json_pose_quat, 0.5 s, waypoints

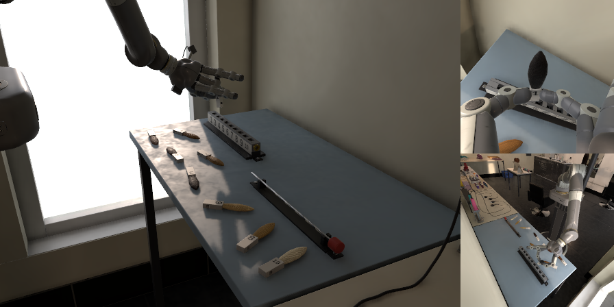R 724 400 128, 80 -11 -59, 14 -92 37, 12, tips 0 -22 158, 30 125 157, 0 14 160, -30 123 159. Camera 130 -786 500, 43 81 -40, 88 -48 -2
{"arm": {"position": [0.724, 0.400, 0.128], "rotation": [0.137, 0.878, 0.148, 0.434], "gripper": 0.012, "thumb": [0.000, -0.022, 0.158], "index": [0.030, 0.125, 0.157], "middle": [0.000, 0.014, 0.160], "ring": [-0.030, 0.123, 0.159]}}

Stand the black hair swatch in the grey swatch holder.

{"arm": {"position": [0.727, 0.459, 0.115], "rotation": [0.093, 0.800, 0.004, 0.593], "gripper": 0.000, "thumb": [0.000, -0.013, 0.153], "index": [0.030, 0.126, 0.156], "middle": [0.000, 0.000, 0.153]}}
